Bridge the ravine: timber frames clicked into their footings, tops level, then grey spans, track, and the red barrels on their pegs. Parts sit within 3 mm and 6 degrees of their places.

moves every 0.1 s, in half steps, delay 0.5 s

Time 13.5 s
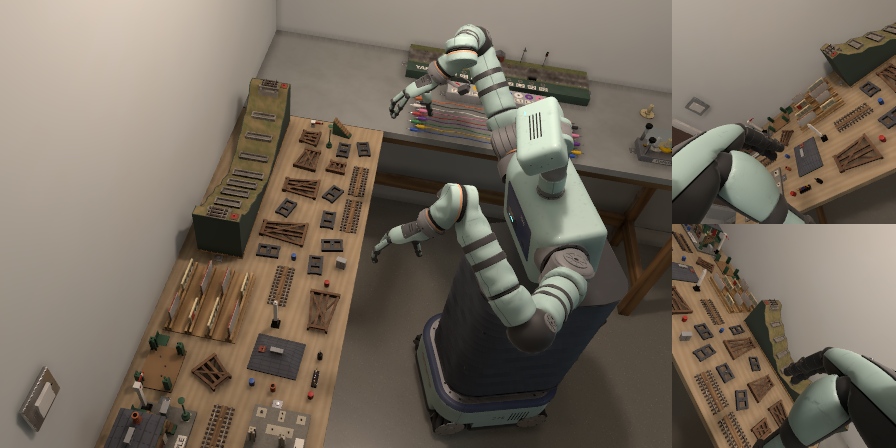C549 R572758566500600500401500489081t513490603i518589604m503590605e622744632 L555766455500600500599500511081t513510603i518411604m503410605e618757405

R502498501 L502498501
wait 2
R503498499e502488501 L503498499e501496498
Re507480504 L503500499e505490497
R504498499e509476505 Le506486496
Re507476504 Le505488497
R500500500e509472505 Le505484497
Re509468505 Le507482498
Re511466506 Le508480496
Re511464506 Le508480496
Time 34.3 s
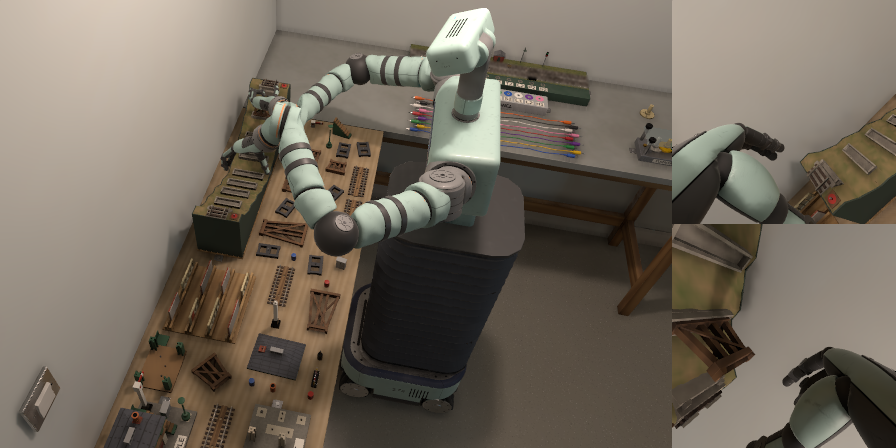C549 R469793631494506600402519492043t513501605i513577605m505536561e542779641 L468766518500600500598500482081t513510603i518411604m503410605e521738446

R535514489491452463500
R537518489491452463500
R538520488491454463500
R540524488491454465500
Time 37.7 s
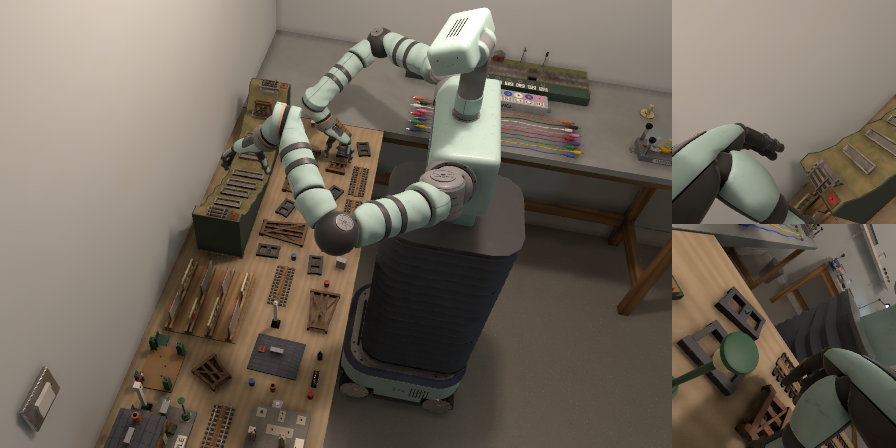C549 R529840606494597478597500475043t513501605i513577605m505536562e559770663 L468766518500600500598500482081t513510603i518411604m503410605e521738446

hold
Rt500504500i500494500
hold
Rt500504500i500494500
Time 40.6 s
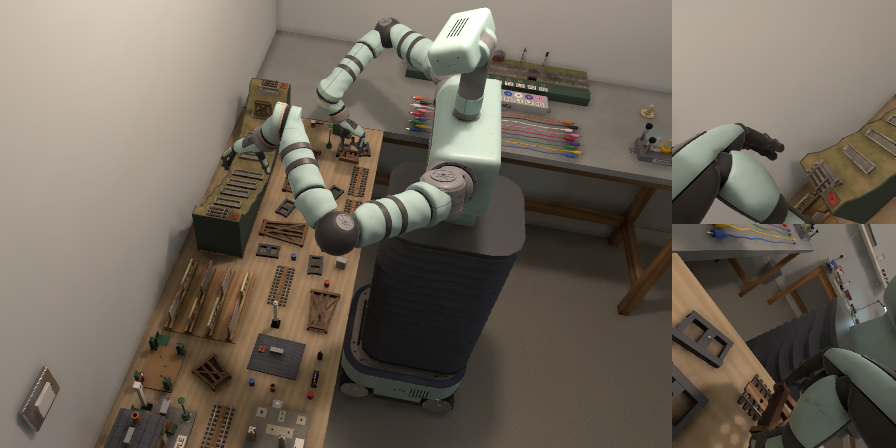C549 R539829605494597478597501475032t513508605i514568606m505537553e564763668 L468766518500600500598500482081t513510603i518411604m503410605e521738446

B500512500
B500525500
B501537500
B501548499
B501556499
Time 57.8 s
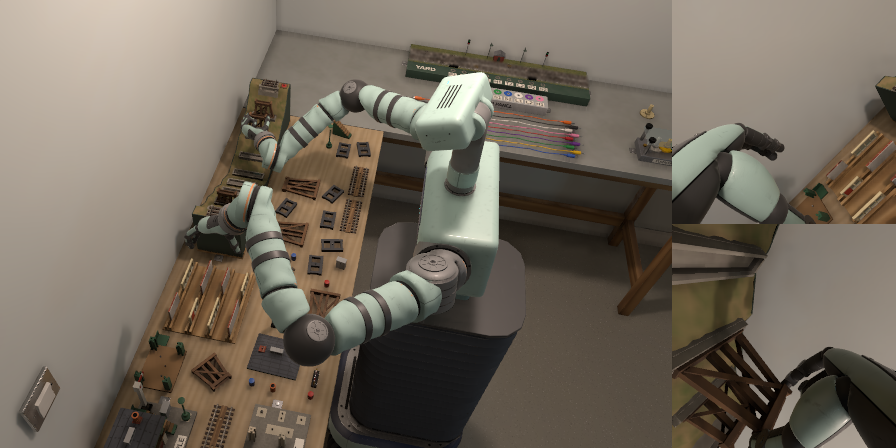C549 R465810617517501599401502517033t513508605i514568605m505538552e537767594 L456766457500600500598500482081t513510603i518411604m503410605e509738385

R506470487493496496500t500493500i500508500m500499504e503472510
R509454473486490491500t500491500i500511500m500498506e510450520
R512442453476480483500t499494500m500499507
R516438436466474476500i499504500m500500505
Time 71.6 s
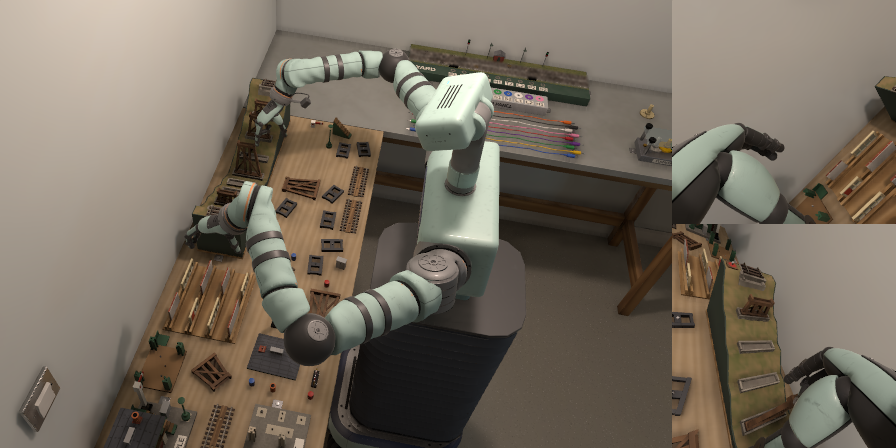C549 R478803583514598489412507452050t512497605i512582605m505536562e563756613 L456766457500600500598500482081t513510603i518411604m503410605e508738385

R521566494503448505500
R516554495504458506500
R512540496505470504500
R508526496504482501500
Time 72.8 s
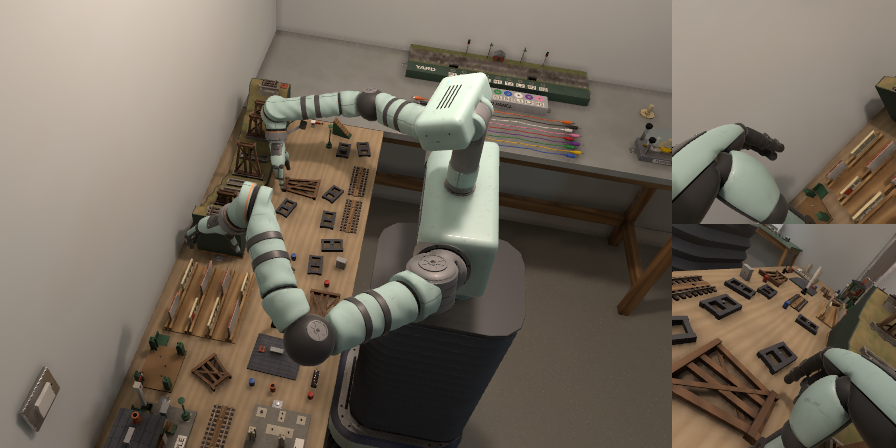C549 R488838581522597496482500402050t512497605i512582605m505536562e550779601 L456766457500600500598500482081t513510603i518411604m503410605e508738385

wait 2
R506498496
R508502494
R508508496
R505514497
R503518499
R503520499
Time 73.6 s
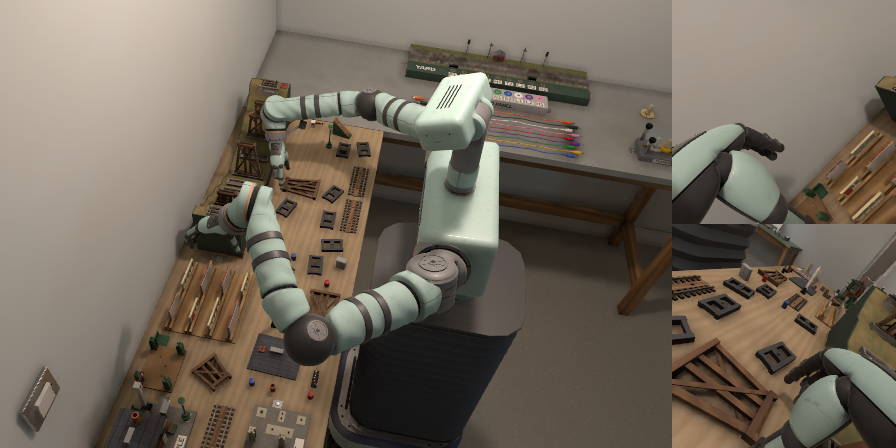C549 R488838581522597496482500402050t512497605i512582605m505536562e550779601 L456766457500600500598500482081t513510603i518411604m503410605e508738385

R503516499
R503508499
R503502499
hold
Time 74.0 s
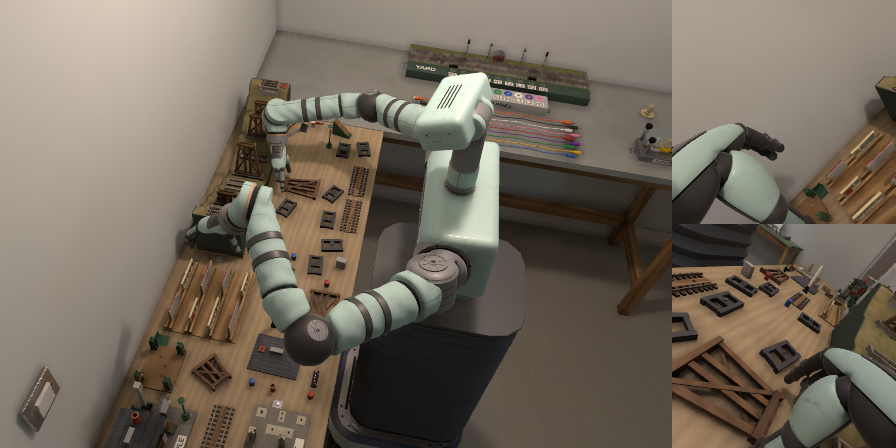C549 R489841581522597496482500402050t512497605i512582605m505536562e550781601 L456766457500600500598500482081t513510603i518411604m503410605e508738385

hold
hold
Rt500504500i500496500
hold
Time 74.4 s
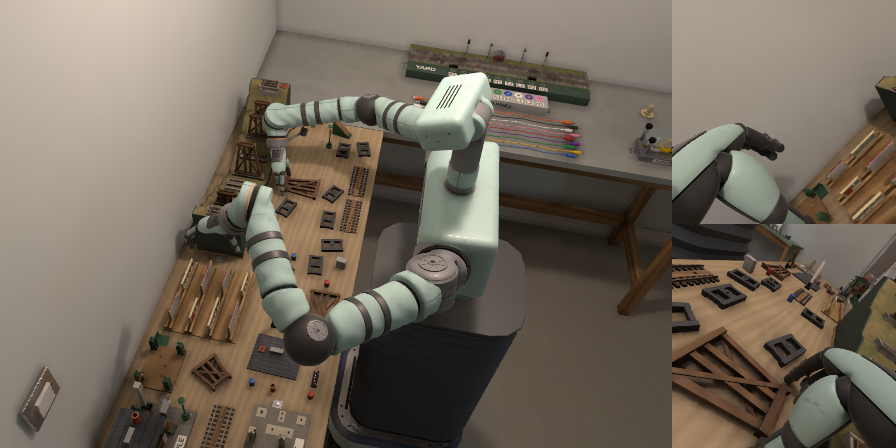C549 R489844581522597496482500402050t512497605i512582605m505536562e550783599 L456766457500600500598500482081t513510603i518411604m503410605e508738385

Rt500504500i500496500
Rt500504500i500496500
hold
Rt500504500i500496500
Ri500496500
Rt500504500
Ri500496500
Rt500503500i500496500
Rt500503500i500496500
Rt500500499i501500500
Rt500509500i501491499m500500499
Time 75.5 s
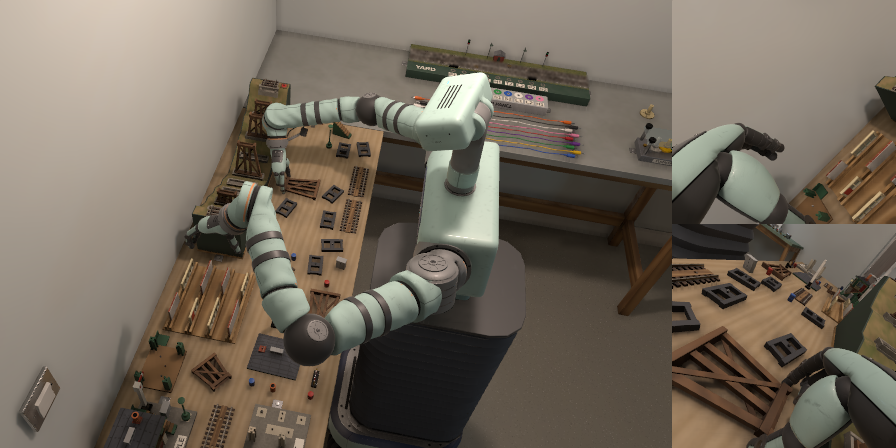C549 R489844581522597496482500402037t513504605i512572606m505536562e550783599 L456766457500600500598500482081t513510603i518411604m503410605e508738385

Rt501519498i502481497m500500497
Rt502528496i503473494
Rm500500497
Rt502530494i503472493m500500497
Ri502472493
Rm500500497
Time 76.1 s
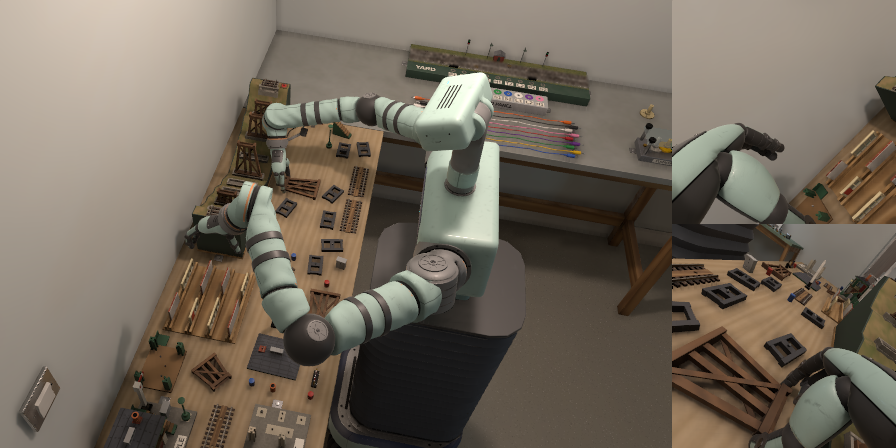C549 R489844581522597496482500402034t513506604i513569605m505536562e550783599 L456766457500600500598500482081t513510603i518411604m503410605e508738385

hold
hold
R501480498503502503500m500500498
R497458495507506504500
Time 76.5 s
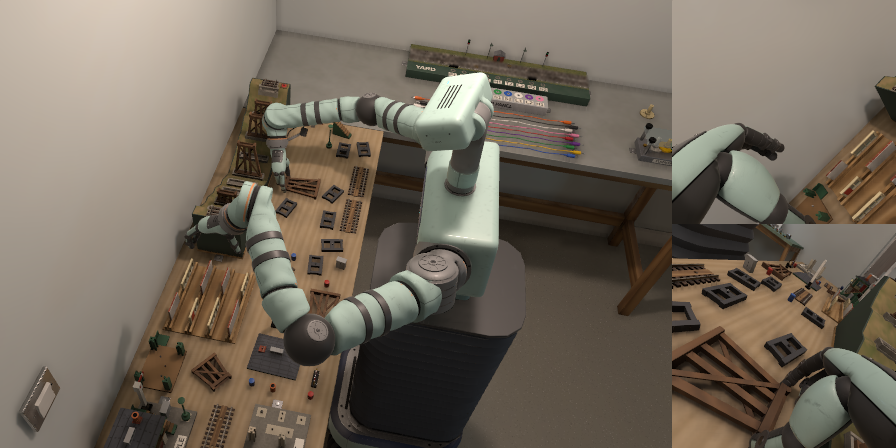C549 R489844581522597496482500402032t513508604i514568605m505536558e550783599 L456766457500600500598500482081t513510603i518411604m503410605e508738385

R492438493516514510500e519460530
R485426489524520517500m500501498e524446536
R480420485530528523500e524442534
R476418483535532527500e519446525
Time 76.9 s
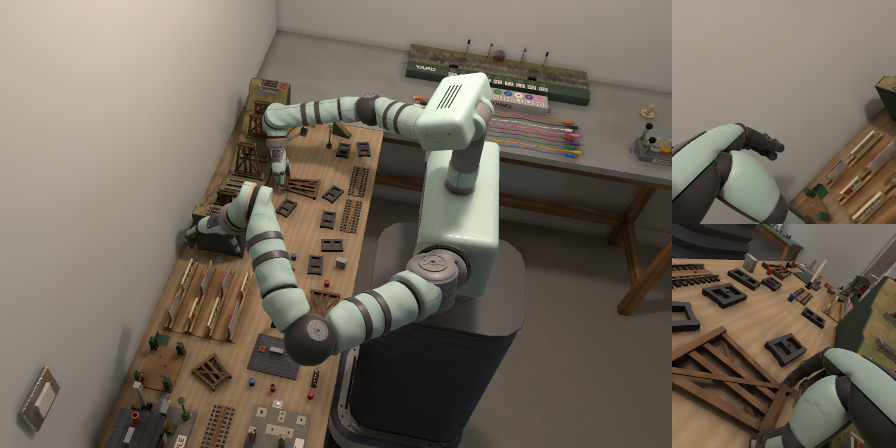C549 R489844581522597496482500402032t513508605i513568605m505536556e550783599 L456766457500600500598500482081t513510603i518411604m503410605e508738385

R474422483537532527500
R472428482537532527500
R472436482536532525500
R474440483534532524500
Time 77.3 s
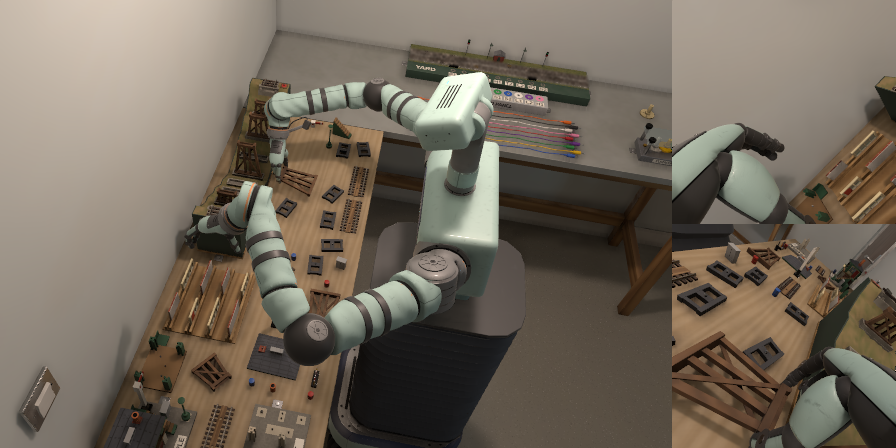C549 R485831579513599509470513406032t513508604i513568605m505537553e555774606 L456766457500600500598500482081t513510603i518411604m503410605e508738385

R477446486532530524500
R481456487527524520500
R487470489519516513500
R494480494512510508500
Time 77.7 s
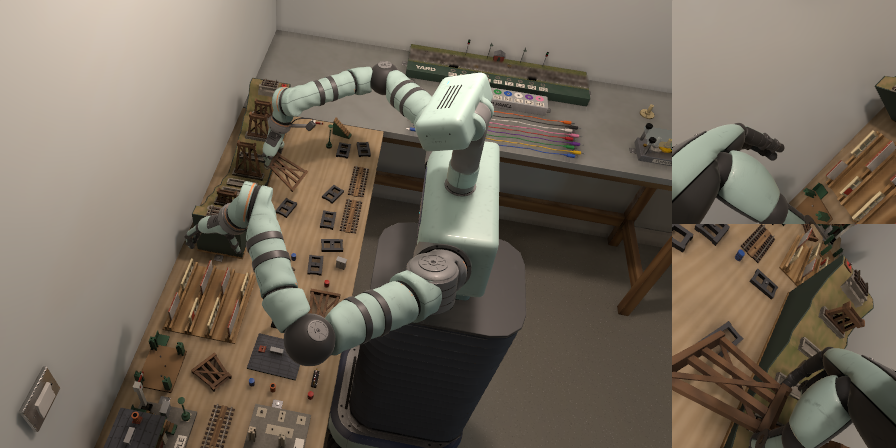C549 R479815577498593535444528422032t513508604i513568605m505537553e557763610 L456766457500600500598500482081t513510603i518411604m503410605e508738385

R499488497507506504500
hold
hold
hold
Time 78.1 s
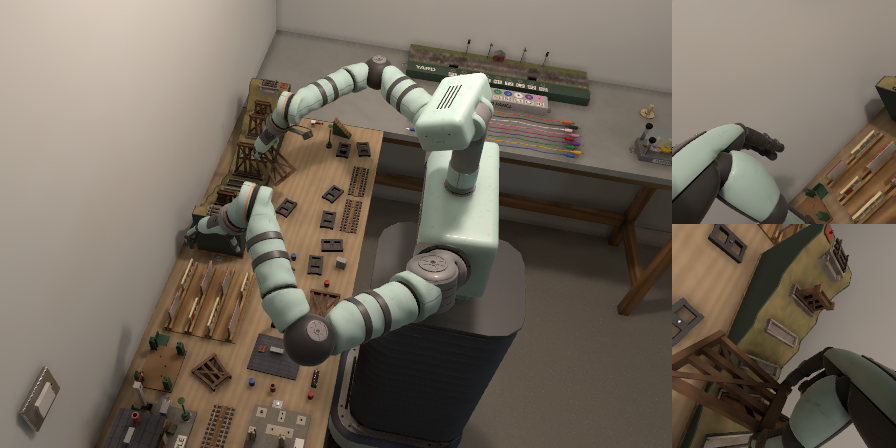C549 R473804574493583556425533442032t513508604i513568605m505537553e552757608 L456766457500600500598500482081t513510603i518411604m503410605e508738385

hold
R497490497505504504500
R493482496510510508500
R486482491517518512500
R481488487524524517500
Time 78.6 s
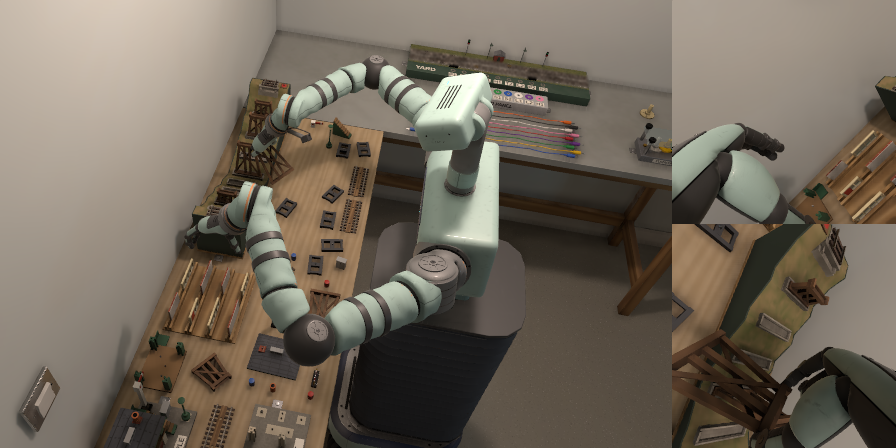C549 R472803574493580560422534447032t513508604i513568605m505537553e550756606 L456766457500600500598500482081t513510603i518411604m503410605e508738385

R475494485531528521500
R471500486534530524500
R472504484534532524500
R472506484536532525500
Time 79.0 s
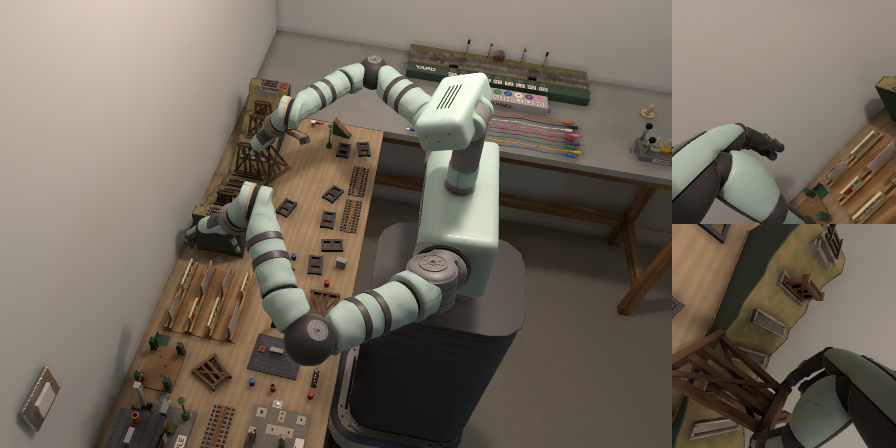C549 R471800574494576564418533453032t513508604i513568605m505537553e548755605 L456766457500600500598500482081t513510603i518411604m503410605e508738385

R471510486536532525500
R473512487533530526500
R477516488530528523500
R480520491526524517500
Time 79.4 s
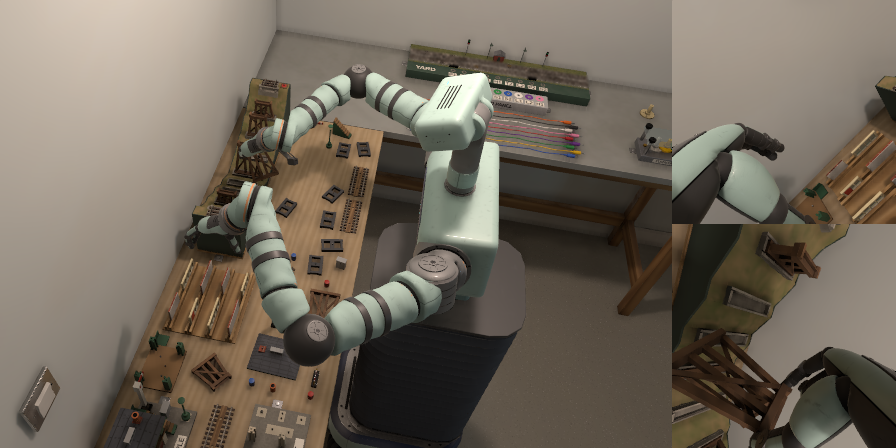C549 R465800572499559581406527479032t513508604i513568605m505537553e538757597 L456766457500600500598500482081t513510603i518411604m503410605e508738385

R487520494517514512500t503529494
R497518497510508508500
R502510501
hold
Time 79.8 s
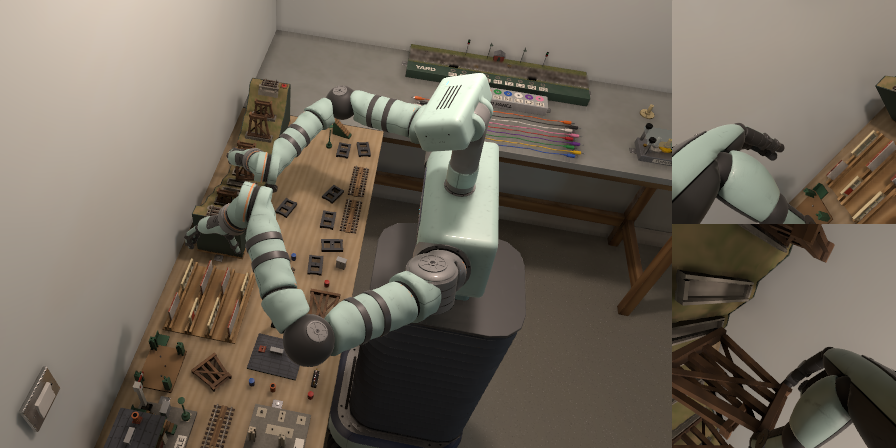C549 R459802569511538592401510507032t513508604i513568605m505537553e527764582 L456766457500600500598500482081t513510603i518411604m503410605e508738385

hold
hold
hold
hold
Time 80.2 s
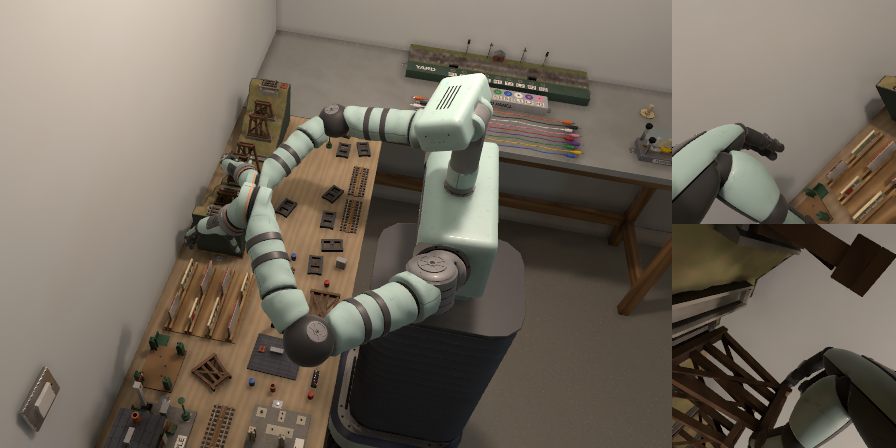C549 R456806568518528594402501519032t514508605i513568605m505537553e523770571 L456766456500600500598500482081t513510603i518411604m503410605e508738385

R504498501
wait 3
R504500501505500497500
R504502501508498496500
R503504499508498496500
R502506501505498497500
R504508501
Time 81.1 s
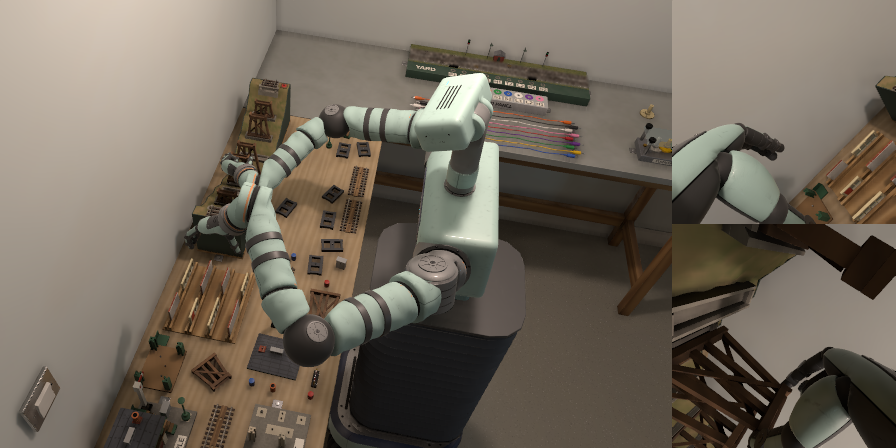C549 R456806568518528594402501518032t514508605i513568605m505537553e523771571 L456766457500600500598500482081t513510603i518411604m503410605e508738385

R504510501
R504508501
R504504501
Rt501529494
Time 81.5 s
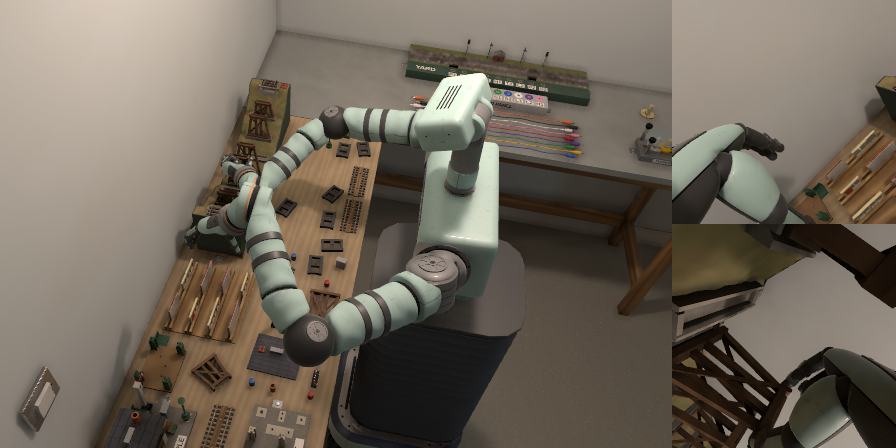C549 R456807568518523596402502518032t514508605i513568605m505537553e523771570 L456766457500600500598500482081t513510603i518411604m503410605e508738385

hold
hold
Rt500515498i501485498
R503496499t501500500i500499500
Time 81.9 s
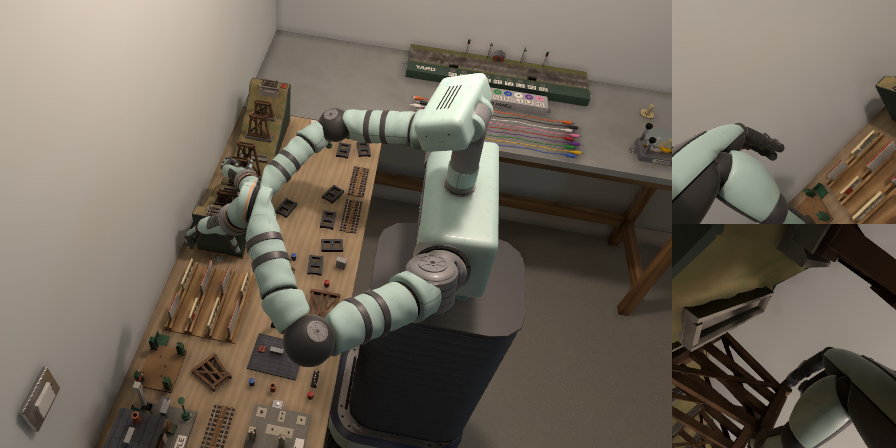C549 R456809568517522596402503517032t514508605i513568605m505537553e523773569 L456766457500600500598500482081t513510603i518411604m503410605e508738385

R502494501t500499500i500501500
R504492501t500499500i500502500
R504492501t500499500i500502500
R506488500t500498500i500502500
R513472500494500500500t499494500i500508500m500499504
R523456501483498501500t499491500i500511500m500499506
R542448502465496503500t499493500m500499507e523468563
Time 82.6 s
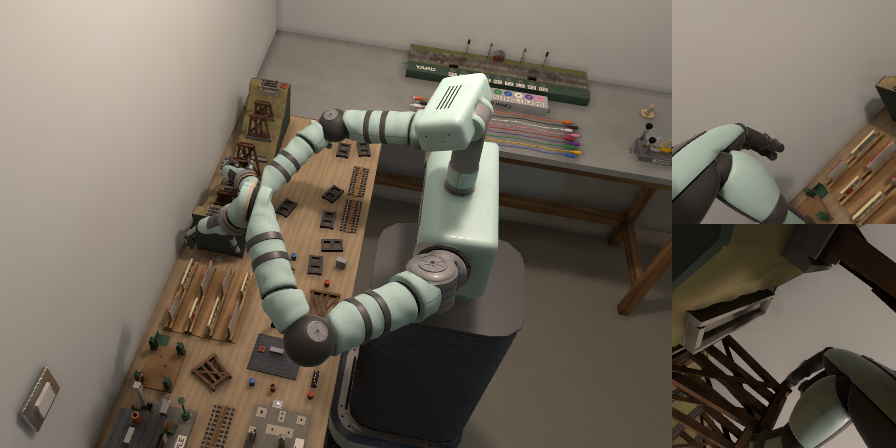C549 R456810568517523596402503517035t514505604i512569605m505537553e523773569 L456766457500600500598500482081t513510603i518411604m503410605e508738385

R558444503453494503500t499497500i500504500m500500505
R566446504446492503500m500500504
R571454503444494504500t500501500
R571462503442494503500
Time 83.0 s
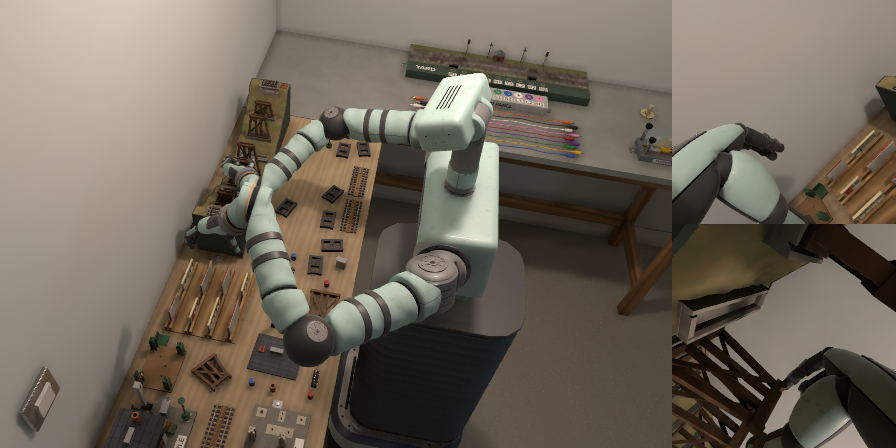C549 R457807568517524595401503517040t514503604i512573605m505537553e523772571 L456766457500600500598500482081t513510603i518411604m503410605e508738385

R568468504442494503500
R566470504442494503500
R568474504442492502500
R570480507441492501500
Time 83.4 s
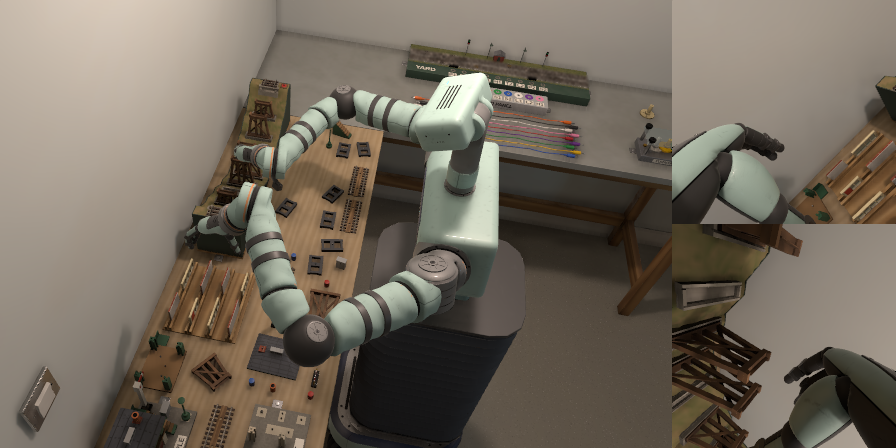C549 R467797567511554583401506510050t513496604i512582605m505536561e531765587 L456766457500600500598500482081t513510603i518411604m503410605e509738385

R568484506442494502500
R560488504449494502500
R548494502457494502500
R531502502470496502500
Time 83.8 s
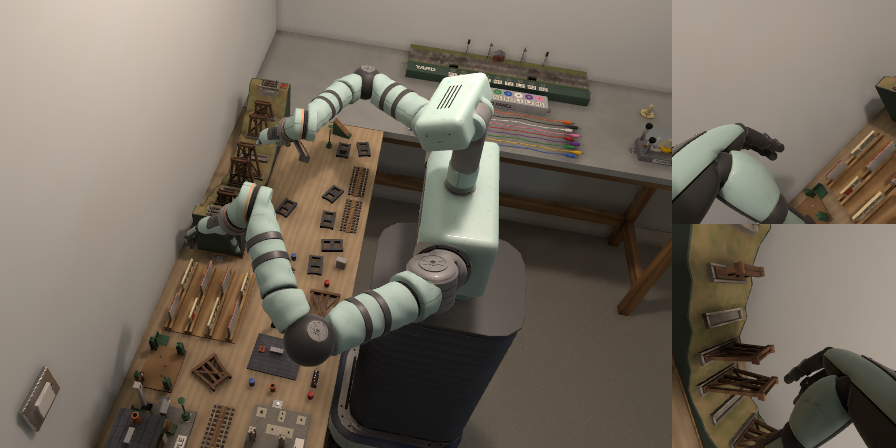C549 R482791567505584553400505502049t513497604i512582605m505536562e546760603 L456766457500600500598500482081t513510603i518411604m503410605e508738385

R517508499483498501500
R509506499
hold
hold
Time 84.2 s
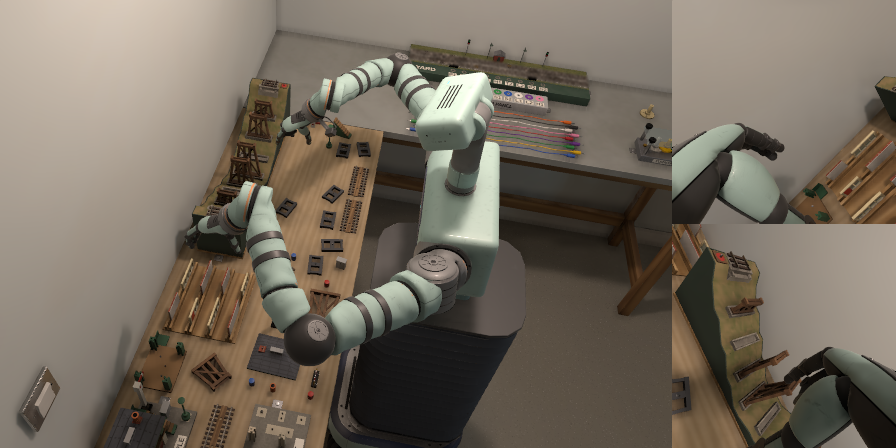C549 R495788567501599515400502494049t513497604i512582605m505536562e569758615 L456766457500600500598500482081t513510603i518411604m503410605e508738385

hold
R503496499
hold
R501496498
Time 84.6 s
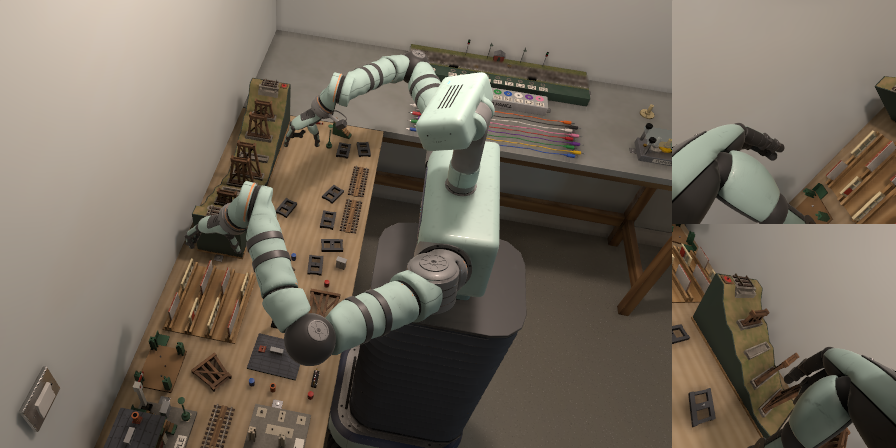C549 R500790567500600500400500492049t513497604i512582605m505536562e578757618 L456766457500600500598500482081t513510603i518411604m503410605e508738385

hold
hold
hold
Lm500501500
Li498500500m500513500
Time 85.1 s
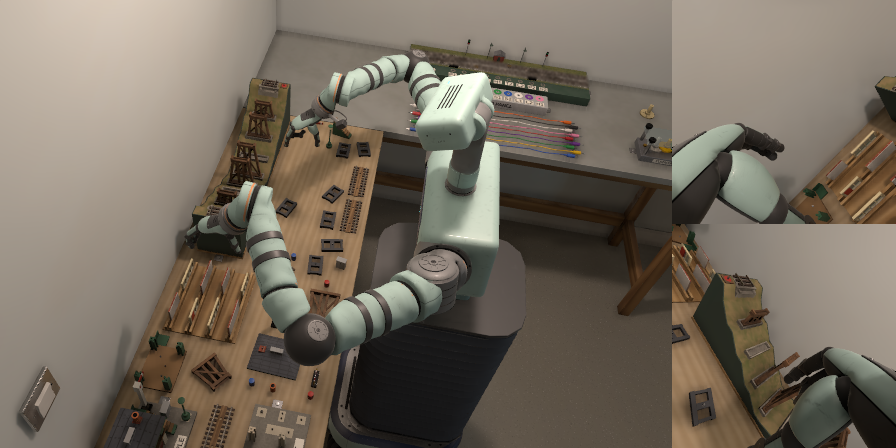C549 R500790567500600500400500492049t513497604i512582605m505536562e578757618 L456766457500600500598500482081t513510603i518411604m503410605e508738385

Li497500500m500540488
Li496500500m501546471
Li497500500m502535461
Lm502515469
Li499500500
hold
